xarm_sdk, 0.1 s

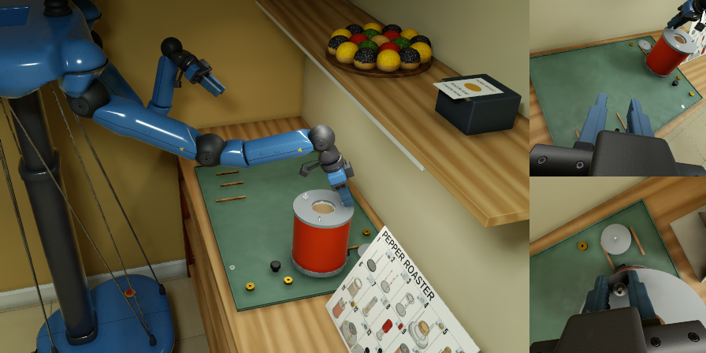R 768 -488 232, 40 -11 -91, -29 -96 -1, 27. L 502 53 374, 61 -58 -54, -62 -78 13, 28. Base. Camera 157 -1654 1156, 24 80 -55, 96 -28 1
right.set_servo_cartesian([767.7, -488.1, 232.4, -179.4, -24.3, -17.3])
right.set_gripper_position(242)
left.set_servo_cartesian([501.9, 52.9, 374.2, 166.3, -55.9, -27.1])
left.set_gripper_position(255)
base.move(0.0, 0.0, 0.0)

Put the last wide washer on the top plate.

right.set_servo_cartesian([764.4, -487.8, 241.9, -179.4, -24.3, -17.3])
right.set_gripper_position(287)
left.set_servo_cartesian([501.9, 52.8, 374.2, 166.3, -55.9, -27.1])
base.move(0.1, 0.0, 0.0)
